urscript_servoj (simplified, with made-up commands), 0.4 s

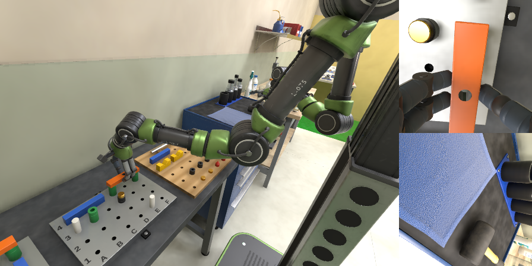R joints 31 -21 137 0 -108 -1, 382 -395 1094, 65 -37 -67, 58 -33 74, 126, tips 0 -75 146, 12 74 147, -12 74 147. L joints 22 14 78 17 -56 153, 583 398 936, -1 0 -100, 100 0 -1, 22, tips 0 19 145, 12 -19 146, -12 -19 146. Torso joints 802. Base. Camera 80 728 1439, 45 -76 -47, -82 -56 11
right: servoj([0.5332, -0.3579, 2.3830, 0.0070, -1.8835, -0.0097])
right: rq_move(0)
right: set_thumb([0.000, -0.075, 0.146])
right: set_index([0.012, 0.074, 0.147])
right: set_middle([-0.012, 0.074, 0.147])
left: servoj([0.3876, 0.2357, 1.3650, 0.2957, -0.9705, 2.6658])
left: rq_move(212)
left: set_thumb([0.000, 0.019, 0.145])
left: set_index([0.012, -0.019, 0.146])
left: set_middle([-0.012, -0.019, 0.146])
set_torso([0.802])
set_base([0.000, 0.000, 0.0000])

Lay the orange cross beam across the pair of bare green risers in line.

left: servoj([0.3870, 0.2321, 1.3982, 0.2899, -0.9982, 2.6766])
left: rq_move(194)
left: set_thumb([0.000, 0.023, 0.145])
left: set_index([0.012, -0.024, 0.147])
left: set_middle([-0.012, -0.024, 0.147])
set_base([0.000, 0.000, -0.0002])
